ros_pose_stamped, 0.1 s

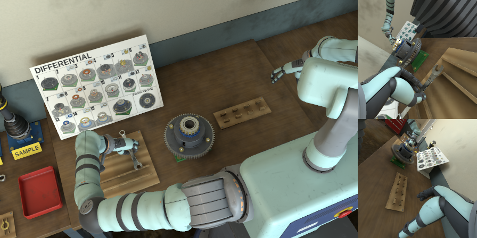R 421 -269 154, 0 1 -100, 50 87 1, 81, tips 13 -8 104, 18 86 105, 4 86 105. L 419 347 44, 11 -15 -98, 0 99 -15, 10, tips 13 -29 104, 17 -51 106, 3 -50 105. Base. Camera -170 375 1180, 49 -18 -85, -37 -93 -1
right_pose: {position: {x: 0.4207, y: -0.2692, z: 0.1536}, orientation: {x: 0.260, y: 0.966, z: 0.003, w: 0.001}}
right_gripper: {position: 0.0806}
right_thumb: {thumb_x: 0.0130, thumb_y: -0.0076, thumb_z: 0.1041}
right_index: {index_x: 0.0179, index_y: 0.0861, index_z: 0.1053}
right_middle: {middle_x: 0.0039, middle_y: 0.0865, middle_z: 0.1054}
left_pose: {position: {x: 0.4195, y: 0.3471, z: 0.0435}, orientation: {x: -0.004, y: 0.996, z: -0.075, w: 0.057}}
left_gripper: {position: 0.0096}
left_thumb: {thumb_x: 0.0125, thumb_y: -0.0286, thumb_z: 0.1038}
left_index: {index_x: 0.0173, index_y: -0.0513, index_z: 0.1057}
left_middle: {middle_x: 0.0035, middle_y: -0.0504, middle_z: 0.1051}
base: {forward: 0.0000, left: 0.0000, turn_left: 0.000}

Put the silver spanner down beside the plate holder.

right_pose: {position: {x: 0.4208, y: -0.2692, z: 0.1535}, orientation: {x: 0.260, y: 0.966, z: 0.003, w: 0.001}}
right_gripper: {position: 0.0801}
right_thumb: {thumb_x: 0.0131, thumb_y: -0.0073, thumb_z: 0.1047}
right_index: {index_x: 0.0178, index_y: 0.0860, index_z: 0.1054}
right_middle: {middle_x: 0.0039, middle_y: 0.0867, middle_z: 0.1054}
left_pose: {position: {x: 0.4141, y: 0.3507, z: 0.0395}, orientation: {x: 0.004, y: 0.996, z: -0.075, w: 0.056}}
left_gripper: {position: 0.0000}
left_thumb: {thumb_x: 0.0120, thumb_y: -0.0370, thumb_z: 0.1016}
left_index: {index_x: 0.0180, index_y: -0.0479, index_z: 0.1049}
left_middle: {middle_x: 0.0037, middle_y: -0.0470, middle_z: 0.1042}
base: {forward: 0.0001, left: 0.0000, turn_left: 0.000}
